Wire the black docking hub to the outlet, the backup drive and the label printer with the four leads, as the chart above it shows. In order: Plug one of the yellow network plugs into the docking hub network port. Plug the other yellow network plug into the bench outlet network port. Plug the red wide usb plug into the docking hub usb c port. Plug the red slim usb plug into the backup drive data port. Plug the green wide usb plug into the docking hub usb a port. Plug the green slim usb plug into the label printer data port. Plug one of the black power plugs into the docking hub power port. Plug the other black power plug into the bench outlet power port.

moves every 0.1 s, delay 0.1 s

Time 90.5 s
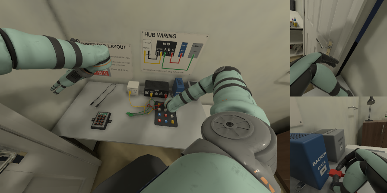C548 R571644376506564577600498493005t513525591i516546593m505538552e583558332 L418567330426551545538477589081t513510603i518411604m503410605e432514271 E468544

R503503500500504500500t501512494i503485490
Rt501507496i502489493
Rt501506497i502490494
hold
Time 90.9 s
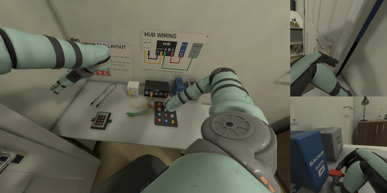C548 R572645376509564576599498490005t513525591i515547593m505538552e582560332 L418567330426551545538476589081t513510603i518411604m503410605e432514271 E468544

hold
R500499505496502501500
R500499510492504501500
R500498507494503500500
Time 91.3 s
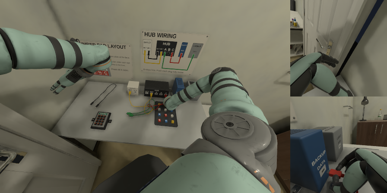C548 R573646379511569572599499487005t513525591i515546593m505538552e582559332 L418567330426551545538476589081t513510603i518411604m503410605e432514271 E468544

hold
hold
hold
R500497500500500499500
R501497501499501498500
